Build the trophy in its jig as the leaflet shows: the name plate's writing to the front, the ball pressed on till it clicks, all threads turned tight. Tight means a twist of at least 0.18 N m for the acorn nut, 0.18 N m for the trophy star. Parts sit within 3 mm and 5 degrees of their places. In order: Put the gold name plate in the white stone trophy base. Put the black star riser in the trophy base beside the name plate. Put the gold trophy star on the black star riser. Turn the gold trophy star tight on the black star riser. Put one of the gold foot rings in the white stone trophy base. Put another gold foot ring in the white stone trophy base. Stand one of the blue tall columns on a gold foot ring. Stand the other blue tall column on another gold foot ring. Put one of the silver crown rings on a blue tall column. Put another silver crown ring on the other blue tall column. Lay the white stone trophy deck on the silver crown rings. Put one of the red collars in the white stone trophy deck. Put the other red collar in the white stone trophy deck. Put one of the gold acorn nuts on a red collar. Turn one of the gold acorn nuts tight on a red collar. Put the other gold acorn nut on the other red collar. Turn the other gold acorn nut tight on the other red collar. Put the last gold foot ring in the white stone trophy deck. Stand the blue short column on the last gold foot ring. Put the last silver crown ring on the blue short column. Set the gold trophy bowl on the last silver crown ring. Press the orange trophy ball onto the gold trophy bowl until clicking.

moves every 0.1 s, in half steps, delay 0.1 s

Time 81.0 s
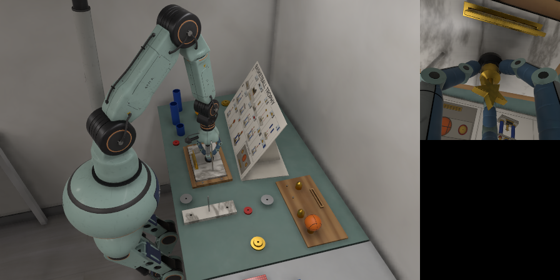C542 R489738493500600500496500600029t500477647i520510647m481510646e473592477

R500500500500394500500
R500500500500414500500m499501501
R500500500500438500500
R500500500500468500500i500501500
R500500500500490500500
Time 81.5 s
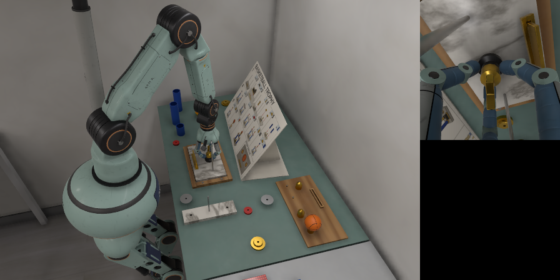C542 R489738493499600500421500562031t500477647i520511647m479512647e473592477

hold
hold
Rt500501500i499499500m502499500
Rt500507498i492495497m509495497
Rt500503500i497498500m504498500
Rt500509497i490494496m511494495
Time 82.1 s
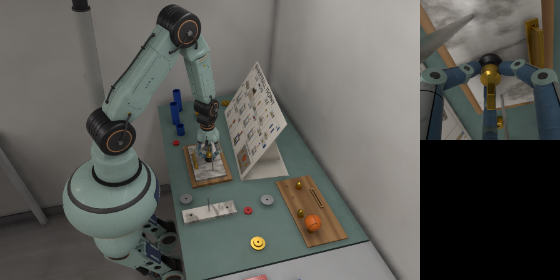C542 R488738493499600500419499558024t500480646i517510646m483510646e473592477

Rt500509496i488493494m512493494
Rt500506497i492495496m508496496
R500500500500506500500t500503498i494497497m505497497
R500500500500540500500t500502499i495497498m504498498
R500500500500576500500i495497497
R500500500500592500500t500505498i492496496m506496497
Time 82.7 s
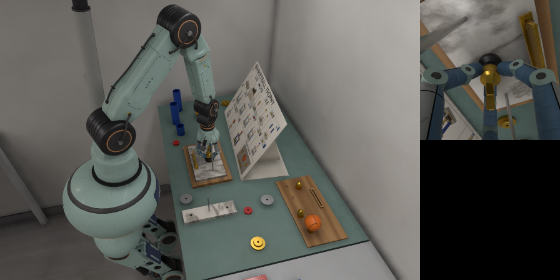C542 R488739493499600500433500574022t500481646i517509646m484510646e473592477

R500500500500592500500t500507497i489496495m508494496
R500500500500592500500t500509496i487495494m510493494
R500500500500592500500t500511495i485494492m512492493
R500500500500594500500i485494493
R500498500500594500500
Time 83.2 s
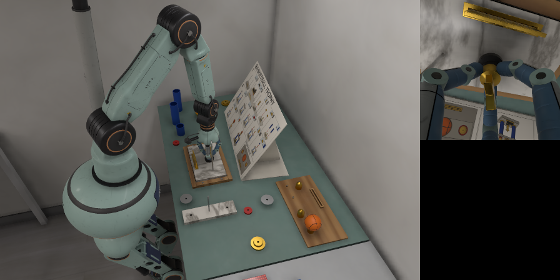C542 R489739493500600500514500599021t500481645i517508645m485509645e473592477

R500498500500596500500i485494492m512492493
R500500500501588502500t500513494i481492490m515490491
R501498502501568502500t500520490i474488484m522485485
R501498502500550500500t500520489i474488483m523485484
R500498500500540500500t500521489i474488483
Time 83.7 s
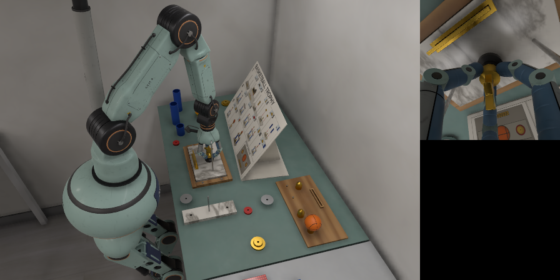C542 R489739493499600500580500561020t500482646i516508645m485508645e473592477

R500498500500538500500
R501498502500536500500
R501498502500536500500
R500498500500538500500
R500498500500538500500
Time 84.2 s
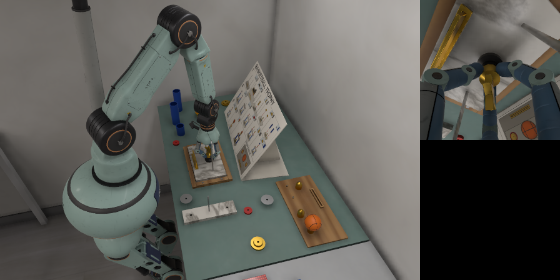C542 R488739493499600500596501528019t500482645i516508645m485508645e473592477

R501498502500538500500
R501498502500534500500
R501498502502522499500
hold
hold
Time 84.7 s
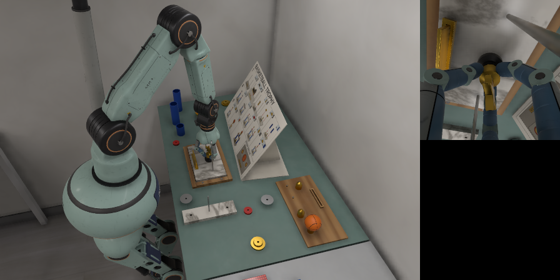C542 R488739493499600500600501500019t500482645i516508645m485509645e473592477

Rt500516492i480491488m518488489
Rt500505498i493497497m506496497
Rt500499500i501500500m499500500
Rt500498500i502501500m498501500
hold
R500500500
R500500500500496500500
R500500500500478500500
R500500500500456500500
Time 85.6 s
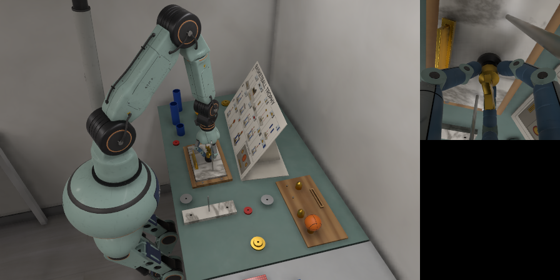C542 R489738493500600501600500504025t500479646i518509645m482510646e473592477

R500500500499432498500m501500499
R500498500499412498500t500501499
R500498500498404501500
R500498500498402501500
R500500500500400500500
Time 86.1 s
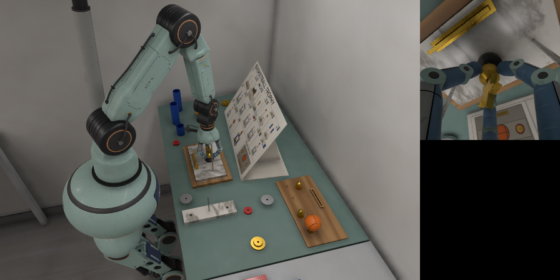C542 R489738493499600500570501571025t500479645i518509645m483510645e473592477

R500500500500404500500
R500498500500424500500
R500498500500444500500
R500500500500470500500
hold
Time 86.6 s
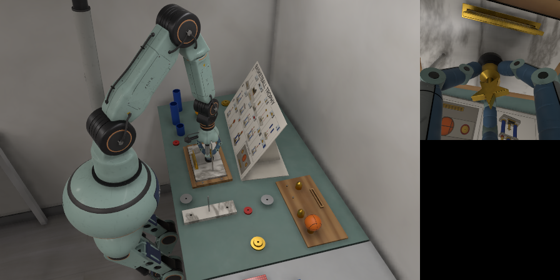C542 R488738493500600500506500600025t500479645i518509645m483510645e473592477

hold
Rt500502501i498500501m501499502
hold
Rt500497501i497500501
Rt500502499i496498498m503498498
Rt500511495i486492492m514492492
Rt500518492i479488487m521488487
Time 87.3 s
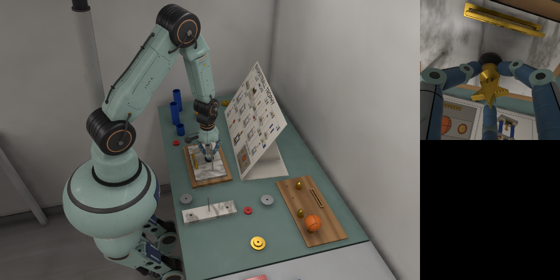C542 R488738493500600500505500600023t500480646i517509646m484509646e473592477

hold
Rt500514493i482490489m518490489
R500498500500502500500
R500498500500516500500
R500498500500530500500
R500498500500536500500
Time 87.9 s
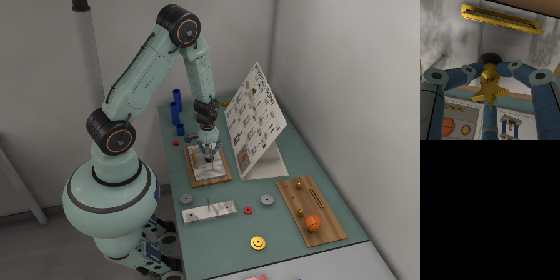C542 R489738493499600500514500599020t500482645i516508645m486509645e473592477

R500498500500538500500t500515493i479491489m518488489
R500498500500538500500t500517491i476490486m520486486
R500498500500540500500t500519490i473489483m522484484
R500498500500540500500t500520489i472489482m522483483
R500498500500538500500
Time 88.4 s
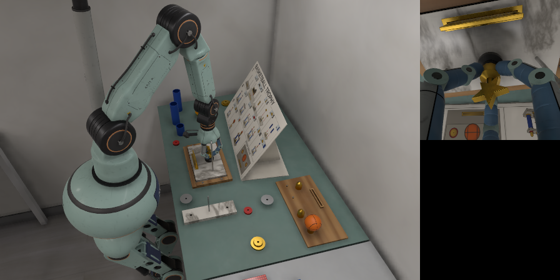C542 R489738493499600500548501588019t500482645i517507645m487510645e473592477

R498498501500538500500i471490482
R498498501499538498500
R498498501499528498500
R500498500502518499500i470491482m520481484
R500498500502514499500
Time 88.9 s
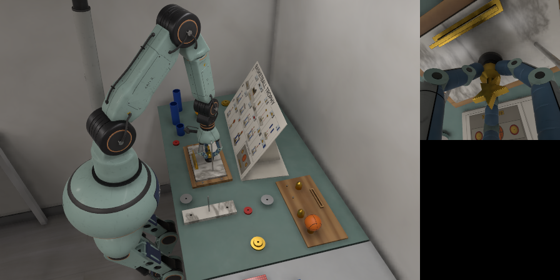C542 R489738493500600499572501569019t500482645i517506645m488511645e473592477

R500500500500500500500
Ri469492481m519480483
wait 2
Rt501520489i469493481
Rt501518490i472490483m520484485
Rt500508496i487496494m509491494
Rt500499500i501500500m499500500
Rt500497500i502501500m498501500
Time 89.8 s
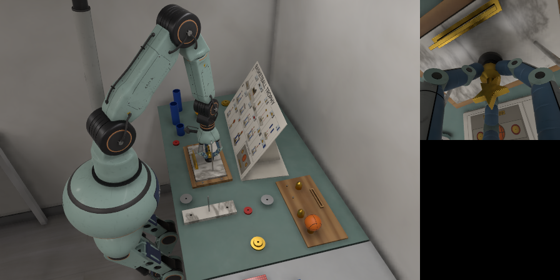C542 R489738493500600500572500569019t500482645i518507645m488511645e473592477

Rt500498500
Ri500501500
hold
R500500500500480500500
R500500500500452500500
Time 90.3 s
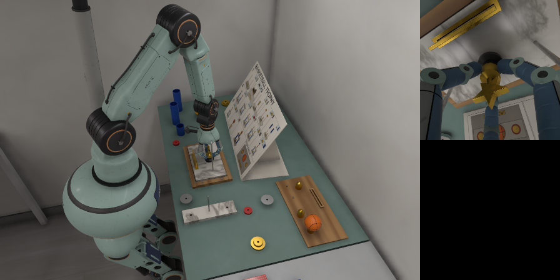C542 R489738493500600500572500570025t500479645i520508646m486512645e473592477

R500500500500438500500
R500500500500438500500t500501500
R500500500500454500500
hold
hold
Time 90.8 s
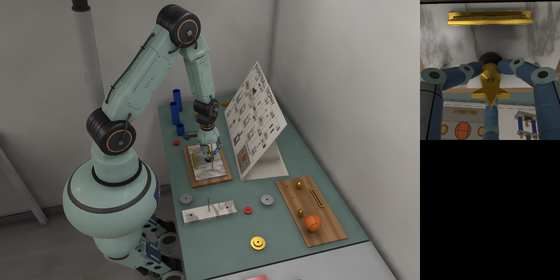C542 R489738493500600500531500595025t500480645i520508646m485512645e473592477

hold
Rt500495502i504502502m496502502
Rt500478506i518511505m481510506
Rt500456506i536523505m460521506
Rt500446500i544529500m451526500
Rt500461496i536523496m460521496
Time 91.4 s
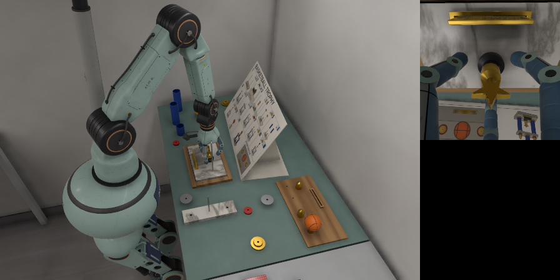C542 R489738493500600500531500595082t500449652i543523652m460525652e473592477

Rt500477494m477512494
hold
Ri503502498
hold
Rt500507501i495498500m505497500
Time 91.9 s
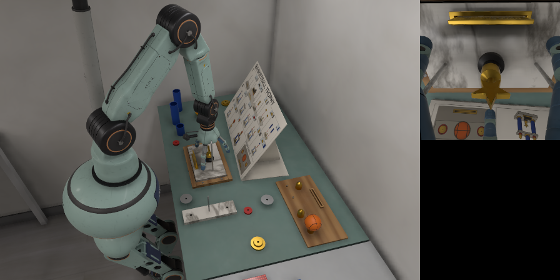C542 R489738493500600500531500595142t500417646i571541647m429541647e473592477

R500494500t500514500i490494500m511494500
R500488500i490494500m510494500
R500484500t500509499i491495499m509495499
R500480500t500506499i491495499m509495499
R500476500t500505500i491495500m510494500
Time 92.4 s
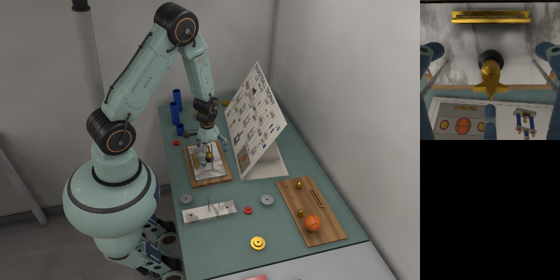C542 R489735493500600500531500595120t500432647i558534647m442534647e472590476

R500474500t500505500i490494500m510494500
R500470500t500506500i489494500m511493500
R500466500t500508500i490494500m510494500
R500462500t500509500i490494500m510494499
R500460500t500509500i490494495m510494495
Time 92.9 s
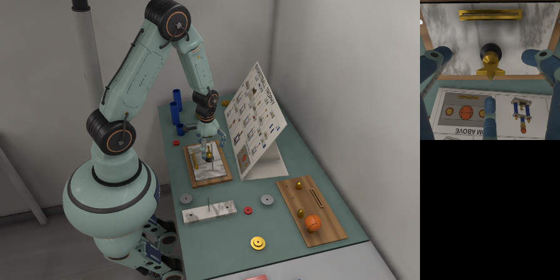C542 R489727493500600500531500595090t500442646i544525647m457525646e467584472

R500458500t500508500i496498500m504498499
R500456500t500508500i495497496m504498497
R498456501t500511496i498499498
R498458501t500503500i493496498m507496498
R500458500t500514498i483490493m517490493
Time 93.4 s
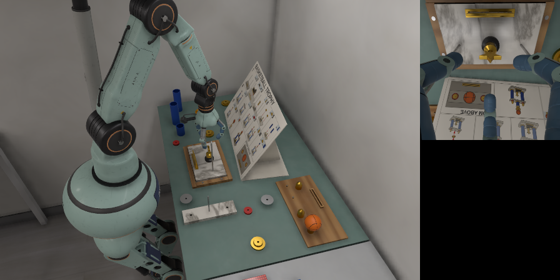C542 R488715493500600500531500595067t500456645i535520643m465520643e459577466

R502458499t500504499i497498499m503498499
R501460502t500513496i491495496m509495497
R501464502t500497498i510506503m490506503
R500468500i508505502
R502470499m491505502
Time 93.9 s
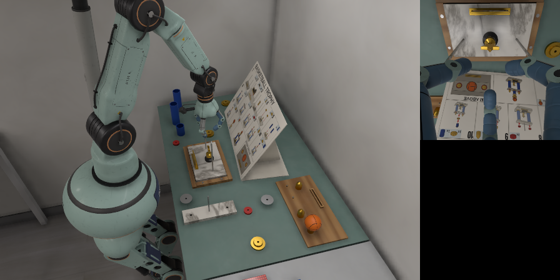C542 R489704493500600500531500595051t500464642i528516641m472516641e451571460

R500470500
R500474500i502501500
R500486500
hold
R500500500
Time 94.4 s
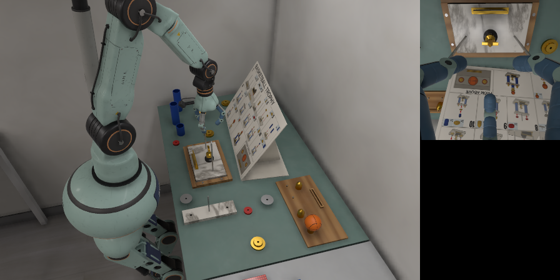C542 R489698493500600500531500595064t500460642i535520642m466520642e447569456

hold
hold
B499502500
B498506500
B497511500
B496516500
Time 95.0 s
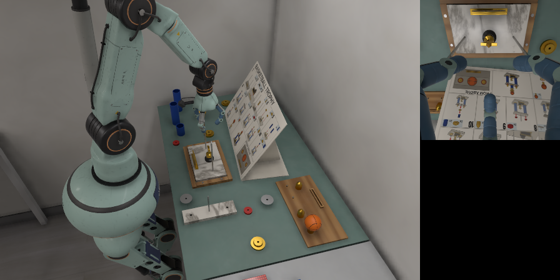C542 R488698494500600500531500595064t500460642i535520642m466520642e446569457

B494520500
B493524500
B492527500
B492530500
B491533500
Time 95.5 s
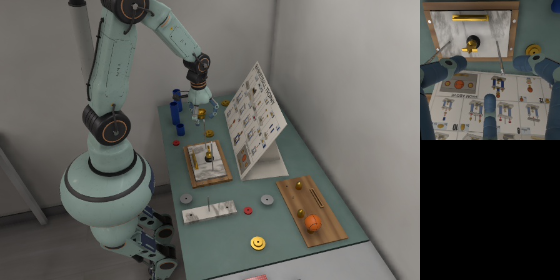C542 R481698506500600500531500595064t500460642i535520642m466520642e440569468

B490534499
B489536499
B489537500
B490537500
B490536500
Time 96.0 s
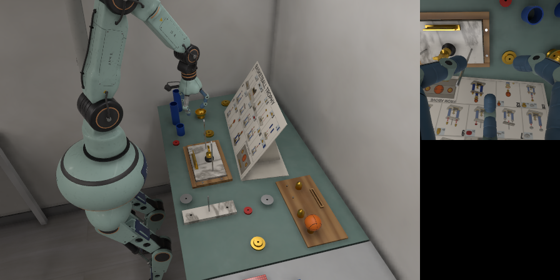C542 R471698524500600500531500595064t500460642i535520642m466520642e431569485

B490535500
B490534500
B491532500
B491530500
B492527500
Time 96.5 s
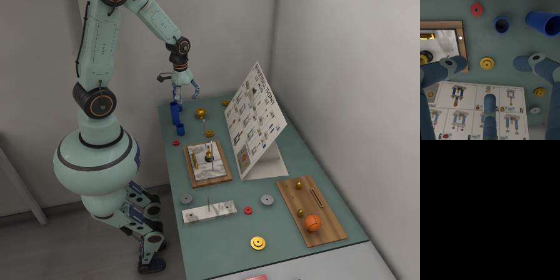C542 R462698541500600500531500595064t500460642i535520642m466520642e421569503

B493523500
B495520500
B496515500
B497511500
B498506500
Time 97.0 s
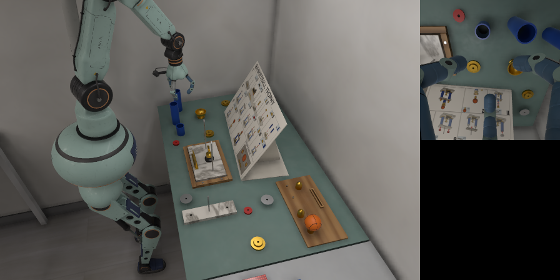C542 R457698552500600500531500595064t500460642i535520642m466520642e415569514

hold
hold
hold
hold
hold
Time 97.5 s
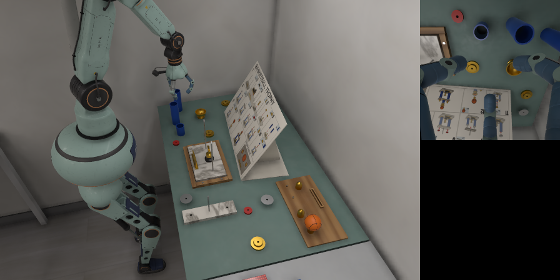C542 R456698552500600500531500595064t500460642i535520642m466520642e414569515

R512516497500514500500
R524532493501532502500
R533542495501552502500
R536546492501566502500
R535546491501576502500
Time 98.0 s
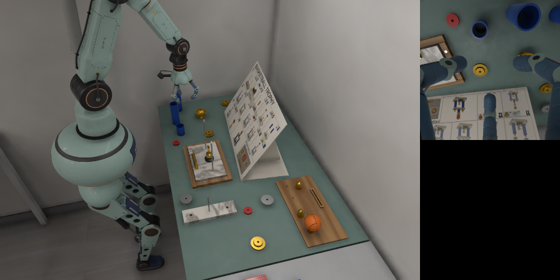C542 R462705551499600500558500581064t500460642i535520642m466520642e420572518

R532542490501582502500
R532540493501584502500
R530540494499584503500
R532540493499584503500
R529540492499584503500
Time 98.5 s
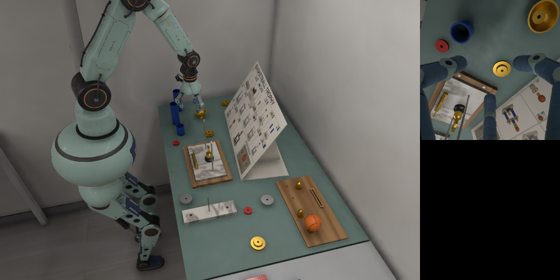C542 R470717549497600502599503516064t500460642i535520642m466520642e433580523

R530542491499582503500
R532542493499578503500
R530542491499570503500
R530540491499558503500
R527534494498542501500
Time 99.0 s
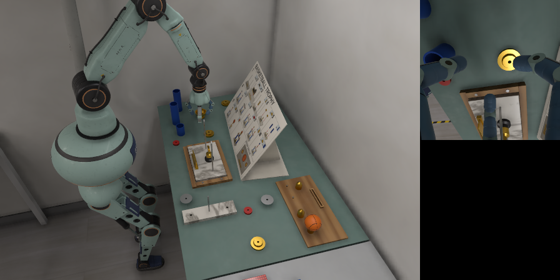C542 R479729546495600504584506446064t500460642i535520642m466520642e444589525

R521530495498528501500
R512518497500514500500
hold
hold
R498500501500500500500
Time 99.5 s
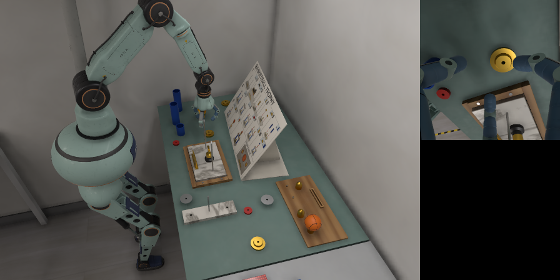C542 R483734545495600504573506431064t500460642i535520642m466520642e449595525

R500504500
R504524499
R507544500
R506558501
R503562501
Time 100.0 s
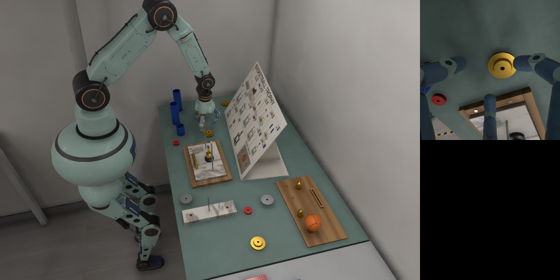C542 R484740546495600504573506431064t500460642i535520642m466520642e452598526

R502550499
R500536500t500502498i495497493m505497493
R500522500t500510494i490494491m510494491
R500512500t500512491i490494492m510494492
R500508500i501501501m499501501
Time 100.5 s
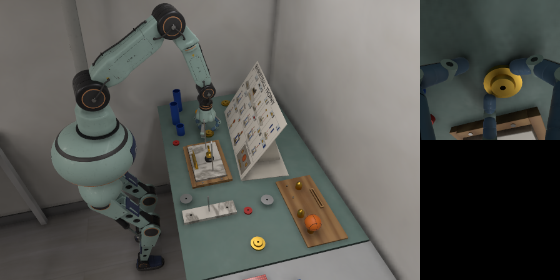C542 R484751545495600504573506431052t500466639i530516636m470516636e458608529

R500508500
Rt500502499
R500506500t500500502i498501500m502501500
R500506500500500500500t500494505i494499498m505499498
Rm506499498
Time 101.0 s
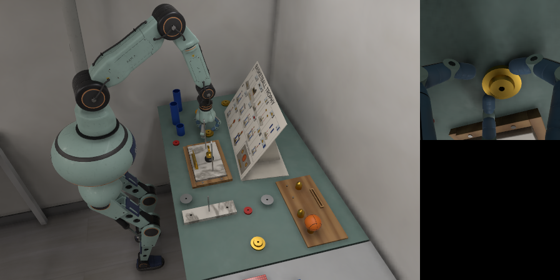C542 R484752546496600504573506431048t500472634i531516636m470515636e458608529

Ri494499498
hold
R500500500
R500496500
R500488500i495499499
R500484500
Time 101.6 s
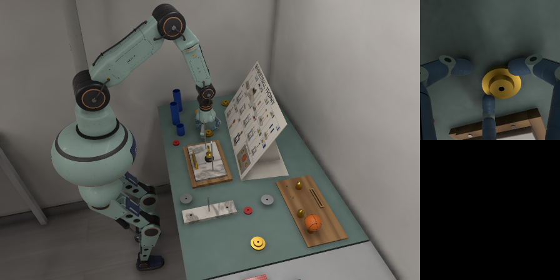C542 R484751545495600504573506431051t500467638i530515635m470515635e458608529

hold
hold
R500500500
hold
R500500500
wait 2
R502482499500502500500
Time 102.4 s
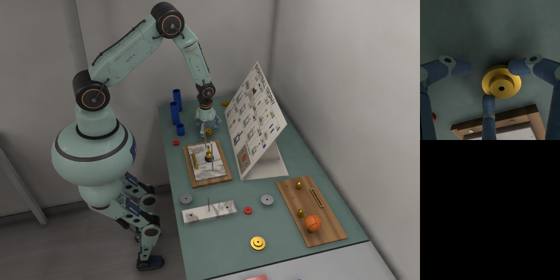C542 R484750546495600504573506431051t500467638i530515635m470515635e457607529

R501460497500504500500
R501436494500508500500
R502416489500514500500
R501400480500522500500
R498396472498528501500
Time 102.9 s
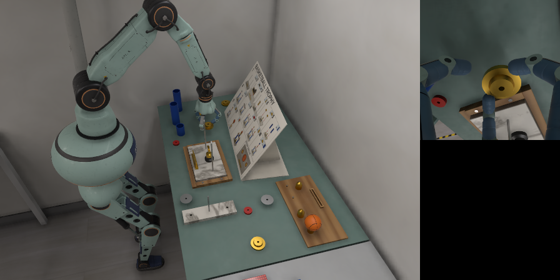C542 R484736544496600505568506427051t500466638i530515635m470515635e451596525

R497392463498532501500
R496398455500534500500
R493406444501534502500
R491412434499534503500
R489426427498530501500
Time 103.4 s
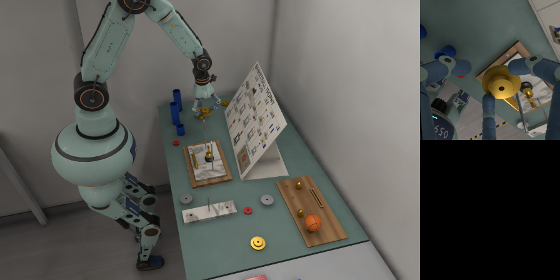C542 R483708533498600506543506410051t500466638i530515635m470515635e433577512

R488444426498524501500
R489466430498516501500
R489486442498510501500
R493506461498508501500
R496518476498506501500
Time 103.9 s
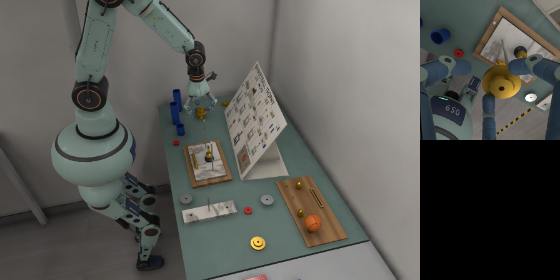C542 R480695514499600506524506403051t500466638i530515635m470515635e421570503

R498514489
hold
hold
hold
R502500499
hold
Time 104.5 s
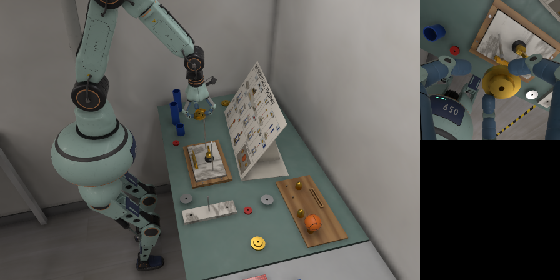C542 R479697511499600506521506403051t500466638i530515635m470515635e422570503

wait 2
R501502502
R505506504
R507506507
R507506507
R506506505
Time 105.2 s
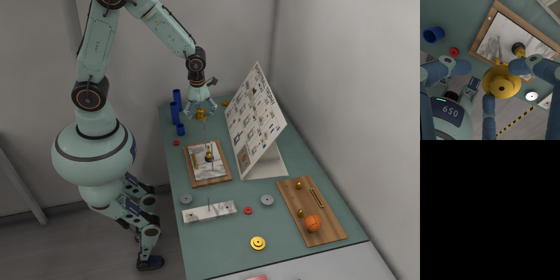C542 R480698512499600506521506403051t500466638i530515635m470515635e423571503

R506506505
R506506505
R507506507
R506506505
R507506503
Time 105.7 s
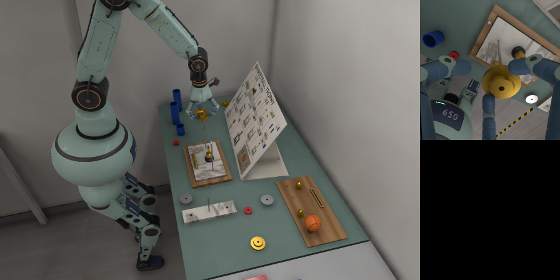C542 R482700514499600506521506403051t500466638i530515635m470515635e426572504

R505508504
R502510503
R501510502
R500510500
R500508500
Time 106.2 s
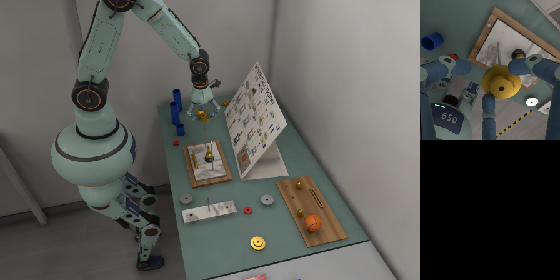C542 R483702514499600506521506403051t500466638i530515635m470515635e428573504

R500508500
R500510500
R500510500
R500508500
R500508500
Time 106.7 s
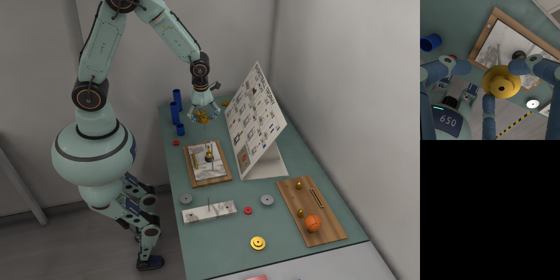C542 R483705514499600506521506403051t500466638i530515635m470515635e430574504

R500506500
hold
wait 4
R500506500
R500514500497500499500
R500518500494500499500
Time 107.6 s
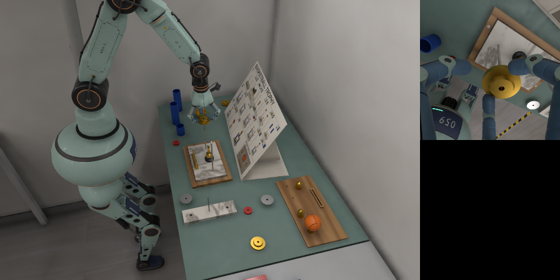C542 R483706514499600506521506403051t500466638i530515635m470515635e431575505

R501518502492500498500
R499516503488500496500
R498514501485500496500
R500514500486500497500
R500516500486500497500
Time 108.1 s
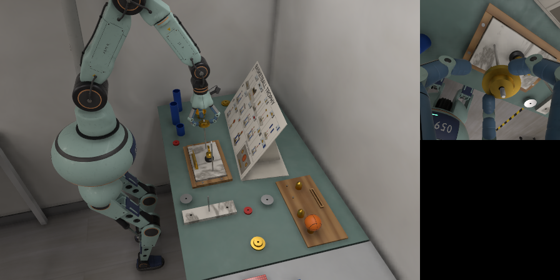C542 R483711514501600496521496402051t500466638i530515635m470515635e434577508

R499516503485500496500
R499516503485500496500
R500516500486500497500
R500518500486500497500
R500518500485500496500
